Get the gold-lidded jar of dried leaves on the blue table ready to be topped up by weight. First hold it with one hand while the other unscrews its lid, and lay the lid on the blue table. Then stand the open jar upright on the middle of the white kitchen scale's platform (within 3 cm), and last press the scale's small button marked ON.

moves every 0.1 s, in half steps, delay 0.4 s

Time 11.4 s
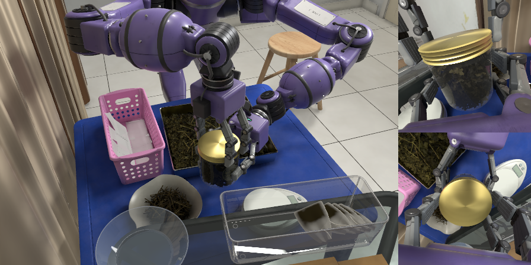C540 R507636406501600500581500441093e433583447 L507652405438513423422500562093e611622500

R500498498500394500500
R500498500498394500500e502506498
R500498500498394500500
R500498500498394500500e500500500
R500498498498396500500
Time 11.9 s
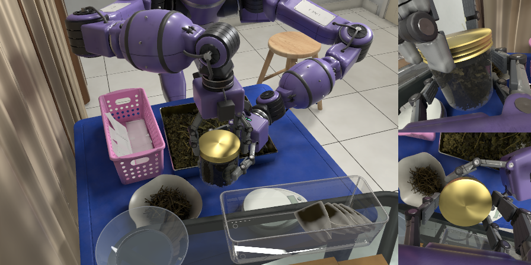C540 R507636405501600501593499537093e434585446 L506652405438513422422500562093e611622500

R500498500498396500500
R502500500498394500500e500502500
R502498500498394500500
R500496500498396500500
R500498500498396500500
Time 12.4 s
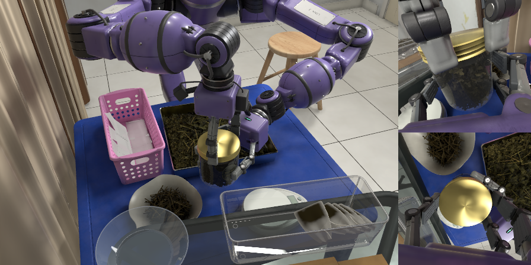C540 R507636405501600501519499598093e434586446 L506652405438513422422500562093e611621500

R500500500498394500500e500500500
R500498500498394500500
R500498500498396500500
R500498500498398500500e498504500
R500498500498408498500
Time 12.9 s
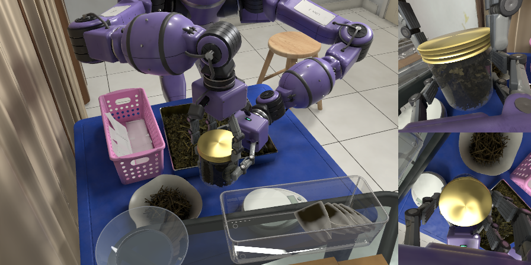C540 R507636405500600501427500568093e435588446 L506652405438513422422500562093e611621500

R500496500498422498500
R500494502498444500500e502494500
R500490502500464500500
R500492500500482500500
hold
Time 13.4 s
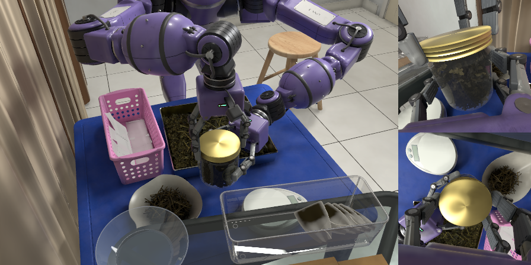C540 R507635405500600500402500481093e435589446 L507652405438514423422500562093e611621500

hold
R500500502500500500500
hold
R500498500 L500500500
R498488498 L506504497
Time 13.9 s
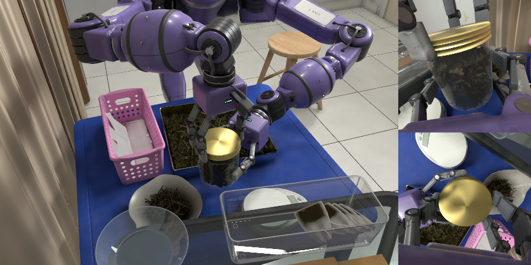C540 R507634405500600500409500459093e435588446 L506652405438514423422500562093e611621500

R494480499500502500500 L513508494
R471482495500510500500 L529508489500494500500
R446488488500522500500 L542504483500490500500
R422494483500538500500 L556502476500484500500
R409500480502550500500e438494521 L567502470500480500500
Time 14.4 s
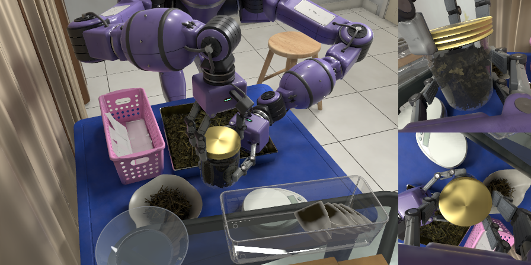C540 R507632405500600500409500459093e435588446 L507653404438514423422500562093e611622500

R403500479502554500500e436490525 L571502470500478500500
R403500479500556500500 L569500470500478500500
R401502479500556502500 L562500475500482498500
R403508479500556502500 L550504480500486500500e507492505
R409526478500554500500 L533508486500492500500
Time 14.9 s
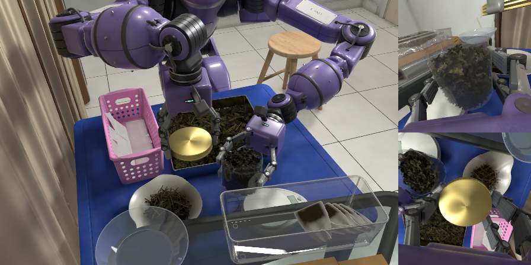C540 R488630401500600500400501490093e423586449 L522654398449514415414500551093e614622504

R415544481500554500500 L517508492
R424560484500556502500 L508504495
R432568486500554502500
R434574485500548500500e470512519 L500500500
R434574485498540500500e472510519
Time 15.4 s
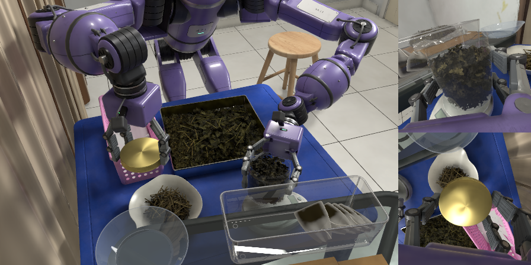C540 R462634396501600500409500543093e408586457 L535655393460514409408500540093e616620506

R438576487498524500500e477516515
R442578486e483522510
R456580489e491520505 L500500500
R471578495
R486566498
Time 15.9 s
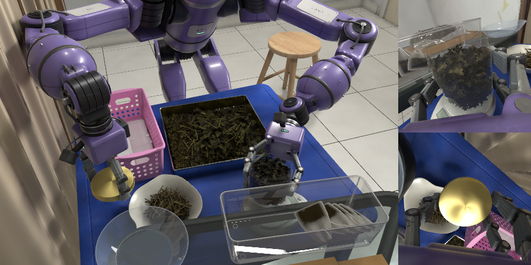C540 R443654391500600500437500578093e399591462 L536656392460514409408500540093e616621506

R494554499
R500538500
R502524502500500500516
R500512502
hold
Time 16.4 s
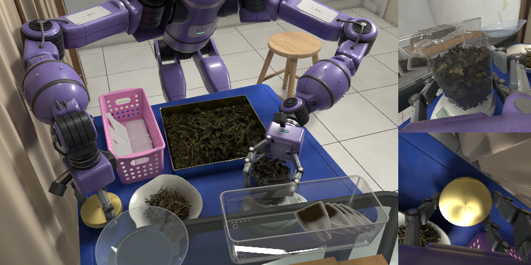C540 R434674389500600500438500578093e396597463 L536656392460514409408500540093e616621506

hold
hold
hold
hold
hold
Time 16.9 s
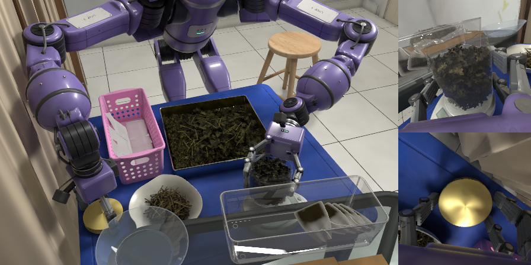C540 R434679390500600500438500578109e397599463 L536656392460514409408500540093e616621506

hold
hold
hold
hold
hold
